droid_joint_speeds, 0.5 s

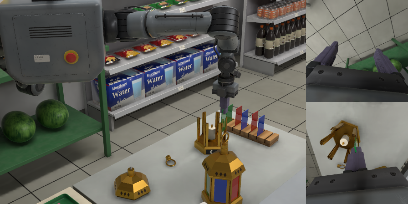R joints 73 120 -106 110 -59 -2 -67, 130 -630 194, 0 0 -100, -57 -82 0, 2. L joints 30 -12 -29 77 15 -109 16, 535 -2 199, 0 0 -100, 0 100 0, 94. Torso joints 532. Base. Camera -1435 -239 998, 90 -5 -43, -7 -100 -3

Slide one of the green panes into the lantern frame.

[-0.03, -0.19, -0.31, -0.16, 0.34, -0.03, 0.00, 1.00, 0.01, 0.00, 0.00, 0.02, 0.00, -0.02, 0.00, 0.00, -0.010, 0.000, 0.000, 0.000]
